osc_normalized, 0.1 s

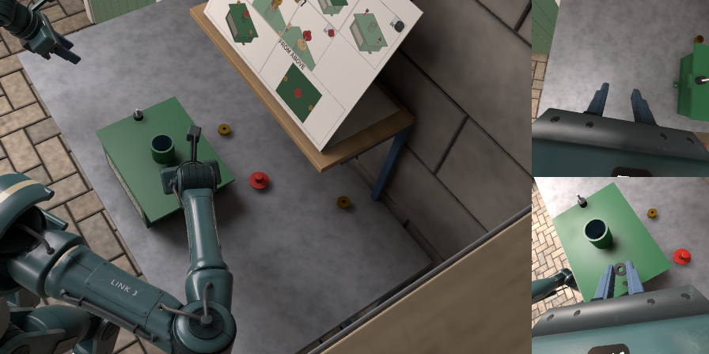R 395 -285 149, 45 43 -78, 69 -72 0, 21. L 540 131 154, 45 -29 -85, -53 -85 0, 40. Base. Camera -130 -688 1173, 49 21 -84, 47 -88 6

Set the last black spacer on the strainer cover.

[-0.004, -0.007, -0.001, 0.000, 0.000, 0.000, 0.73, 0.000, 0.000, 0.000, 0.000, 0.000, 0.000, 0.27, 0.000, 0.000, 0.000]
